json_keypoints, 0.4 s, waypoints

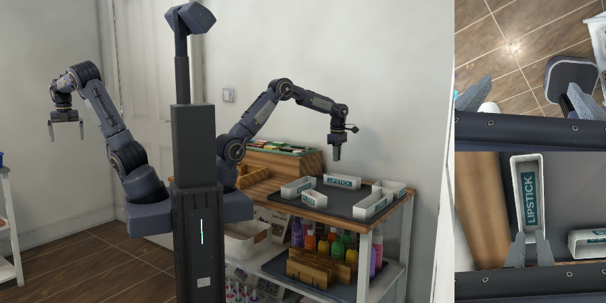R 90 -742 135, 0 0 -100, -50 86 0, 14. L 400 436 275, 0 0 -100, 0 -100 0, 110. Base. Camera -1397 293 552, 93 -31 -21, -32 -95 -2
{"right": {"points": [90.4, -741.9, 254.6, 98.9, -756.7, 134.6, 81.7, -727.0, 134.7]}, "left": {"points": [399.8, 436.1, 395.0, 399.6, 371.0, 275.0, 399.6, 501.0, 274.9]}, "base": [0.0, 0.0, 0.000]}

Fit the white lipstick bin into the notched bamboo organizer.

{"right": {"points": [62.5, -755.3, 176.2, 70.8, -770.2, 56.2, 53.8, -740.3, 56.3]}, "left": {"points": [399.5, 435.6, 395.2, 399.4, 370.5, 275.3, 399.4, 500.5, 275.2]}}
